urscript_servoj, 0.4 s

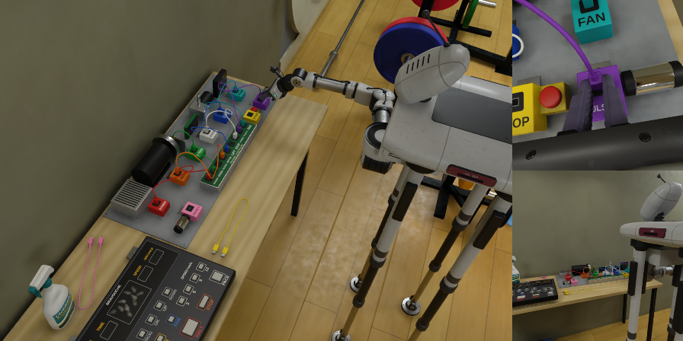R joints 86 83 -91 89 80 -44 4, 818 -366 914, 71 0 -70, 1 -100 0, 13. Torso joints 647. Base. Camera 209 1309 2415, 23 -62 -75, -92 -39 4
servoj([1.5022, 1.4467, -1.5929, 1.5595, 1.3917, -0.7611, 0.0762])
rq_move(225)
set_torso([0.647])
set_base([0.000, 0.000, 0.0000])

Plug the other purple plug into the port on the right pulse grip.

servoj([1.4871, 1.4373, -1.6002, 1.5361, 1.3990, -0.7788, 0.0648])
rq_move(255)
set_base([0.000, 0.000, 0.0002])
